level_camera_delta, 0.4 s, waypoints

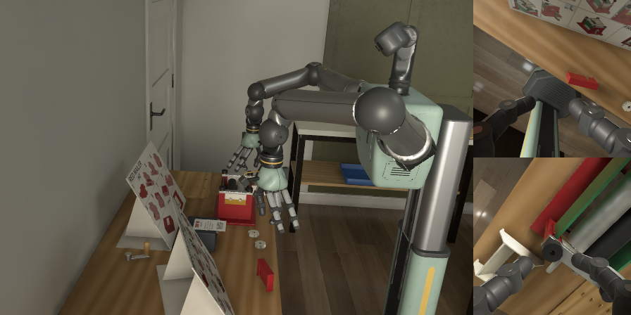R 100 735 1877, 0 100 0, -74 0 -67, 39, tips 0 -29 145, 23 103 129, 0 27 147, -23 102 129. L 117 601 1174, 1 100 0, -47 0 88, 34, tips 0 27 145, 23 -103 129, 0 -25 147, -23 -103 129. Base. Camera 909, 2 35 94, 100 -6 0

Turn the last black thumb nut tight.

R500500500501430500501t500500500i500500500m500500500r500500500 L500500500500500500499t500499500i500500500m500500500r500500500 B501500500
